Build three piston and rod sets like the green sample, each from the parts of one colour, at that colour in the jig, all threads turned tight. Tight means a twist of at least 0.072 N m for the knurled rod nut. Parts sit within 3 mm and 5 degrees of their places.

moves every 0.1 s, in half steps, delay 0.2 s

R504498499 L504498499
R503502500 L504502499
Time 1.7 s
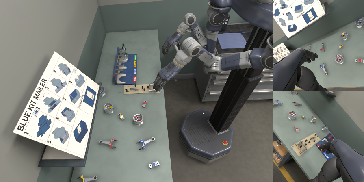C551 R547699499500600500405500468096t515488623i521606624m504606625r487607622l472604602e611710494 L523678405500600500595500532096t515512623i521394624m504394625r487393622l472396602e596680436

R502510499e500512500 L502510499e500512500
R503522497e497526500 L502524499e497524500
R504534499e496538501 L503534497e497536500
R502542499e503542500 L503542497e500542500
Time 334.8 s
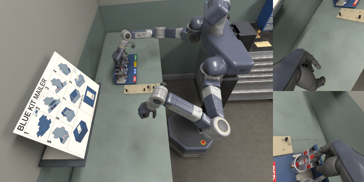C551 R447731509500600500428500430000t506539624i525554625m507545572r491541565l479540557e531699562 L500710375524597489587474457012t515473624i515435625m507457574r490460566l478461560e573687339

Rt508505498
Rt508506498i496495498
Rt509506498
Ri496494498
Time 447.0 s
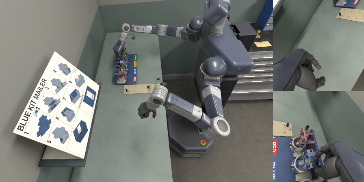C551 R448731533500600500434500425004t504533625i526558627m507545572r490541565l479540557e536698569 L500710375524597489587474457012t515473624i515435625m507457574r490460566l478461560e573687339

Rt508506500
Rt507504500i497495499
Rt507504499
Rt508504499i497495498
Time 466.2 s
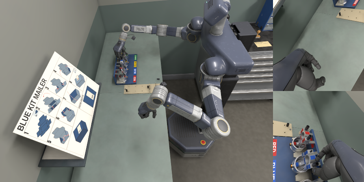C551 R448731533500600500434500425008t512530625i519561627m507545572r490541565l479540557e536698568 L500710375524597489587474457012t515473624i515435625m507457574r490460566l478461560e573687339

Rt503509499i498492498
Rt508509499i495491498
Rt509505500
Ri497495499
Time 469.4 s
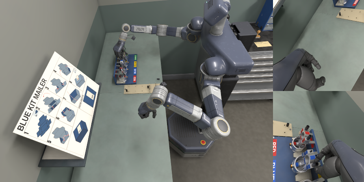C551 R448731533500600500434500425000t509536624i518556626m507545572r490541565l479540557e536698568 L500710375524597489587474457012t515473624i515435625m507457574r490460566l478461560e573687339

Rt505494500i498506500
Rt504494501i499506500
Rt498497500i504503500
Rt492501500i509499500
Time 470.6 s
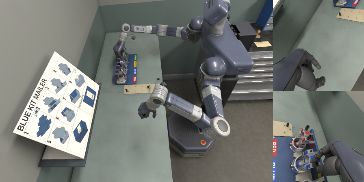C551 R448731533500600500434500425000t505538625i525553626m507545572r490541565l479540557e536698568 L500710375524597489587474457012t515473624i515435625m507457574r490460566l478461560e573687339

Ri497495498
Rt509504498i496495497
Rt510505498i496494497
Ri496494497
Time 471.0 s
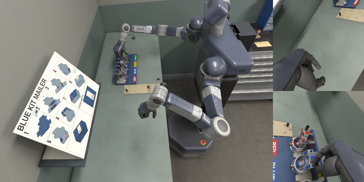C551 R448731533500600500434500425000t506538625i522555627m507545572r490541565l479540557e536698568 L500710375524597489587474457012t515473624i515435625m507457574r490460566l478461560e573687339

Rt510506498i497493498
hold
Rt507506499i500493498
Rt506500500i500499499
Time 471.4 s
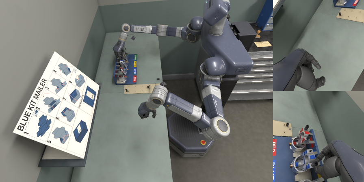C551 R447731533500600500434500425000t510536624i516556626m507545572r490541565l479540557e536698568 L500710375524597489587474457012t515473624i515435625m507457574r490460566l478461560e573687339

Rt506494501i500505500
Rt506493501i499506500
hold
Rt500498500i500502500
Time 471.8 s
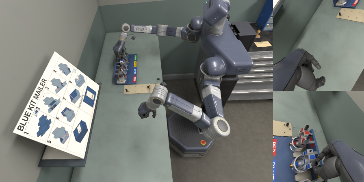C551 R448731533500600500434500425004t514532625i516559626m507545572r490541565l479540557e536698568 L500710375524597489587474457012t515473624i515435625m507457574r490460566l478461560e573687339

hold
hold
hold
Rt500501499i500502499m500499501r500499501l500499501
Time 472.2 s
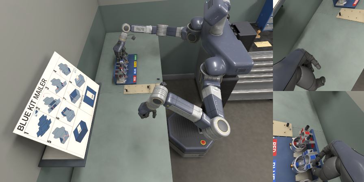C551 R448731533500600500434500425009t515530625i516562626m507545572r490541565l479540557e536698568 L500710375524597489587474457012t515473624i515435625m507457574r490460566l478461560e573687339

Rl500500502
R503496500t499500500i499503500m500500501l500500502
R509482498500498500500t499497500i499503500m500500501l500500501
R519466494
R549486481497492497500t500498500
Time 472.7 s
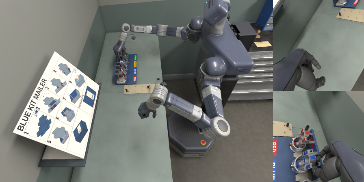C551 R448731533500600500434500424009t515530624i515564625m507544573r490540566l479540559e536698568 L500710375524597489587474457012t515473624i515435625m507457574r490460566l478461560e573687339

R583522465496486493500e537530524
R599542456495484491500e545542524
R602544456494482490500
R602546456495482488500
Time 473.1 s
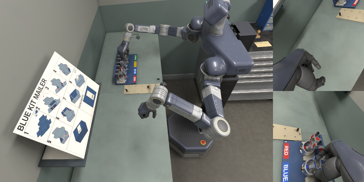C551 R461731527503600498440501420012t515527624i515565625m507544574r490540566l479539559e541701572 L500710375524597489587474457012t515473624i515435625m507457574r490460566l478461560e573687339

R601544454495482488500
R602544453494482490500e548546506
R604544455495482491500e548542503
R602544456495484491500e548544498
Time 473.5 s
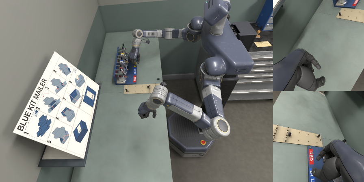C551 R483741516511599495452501413012t515527624i515565625m507544574r490540566l479539559e552712575 L500710375524597489587474457012t515473624i515435625m507457574r490460566l478461560e573687339

R601544454494484490500e547544493
R601544454495482488500e546542489
R596544458496482490500e545540487
R573542468496488493500e539534487
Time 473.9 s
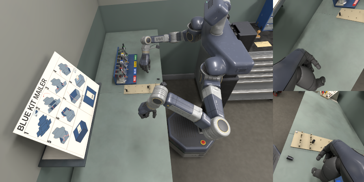C551 R505750506518598493463501407012t515527624i515565625m507544574r490540566l479539559e563722575 L500710375524597489587474457012t515473624i515435625m507457574r490460566l478461560e573687339

R548536479496494495500e530524489
R523522490499496498500e516512494
R509508498
hold
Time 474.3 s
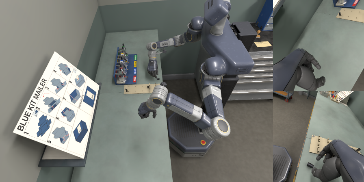C551 R520759500523597493471500404012t515527624i515565625m507544574r490540566l479539559e572729572 L500710375524597489587474457012t515473624i515435625m507457574r490460566l478461560e573687339

hold
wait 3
R501500504
hold
hold
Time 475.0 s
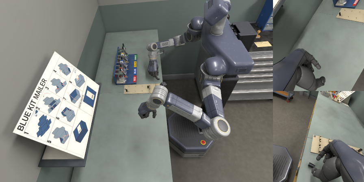C551 R520759499523597493471500404012t515527624i515565625m507544574r490540566l479539559e573730572 L500710375524597489587474457012t515473624i515435625m507457574r490460566l478461560e573687339

hold
R504514499500502500500
R507528496499502498500
R510532496
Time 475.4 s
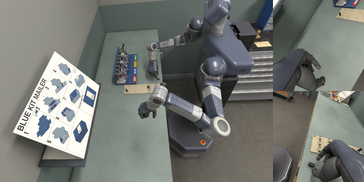C551 R520760500523597493471500404012t515527624i515565625m507544574r490540566l479539559e573730572 L500710375524597489587474457012t515473624i515435625m507457574r490460566l478461560e573687339

R509528498
R506516500
hold
hold
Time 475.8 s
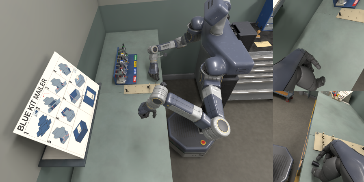C551 R521766499524597492471500404012t515527624i515565625m507544574r490540566l479539559e576733570 L500710375524597489587474457012t515473624i515435625m507457574r490460566l478461560e573687339

Rt500505500i500496500
hold
Rt500505500i500496500
R503500500t500505500i500495500
Rt500504500
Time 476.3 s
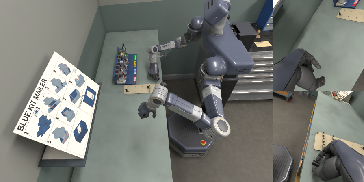C551 R521766499524597492471500404006t515532624i515562625m507544574r490540566l479539559e577733570 L500710375524597489587474457012t515473624i515435625m507457574r490460566l478461560e573687339

Rt500504500i501495500
Rt500502499i500498499
Rt501506498i501494498m500500498r500501498l500500499
Rm500500497r500500497l500500497
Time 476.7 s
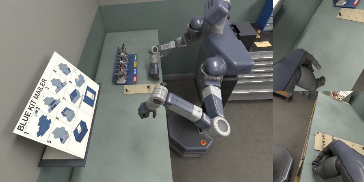C551 R521766499524597492471500404002t515534625i516559626m507544574r490540566l479539559e577733570 L500710375524597489587474457012t515473624i515435625m507457574r490460566l478461560e573687339

Rt501507498m500500497
Rm500500497r500500497
Rm500500497r500500497l501501498
Ri501494498m500500497l501501498
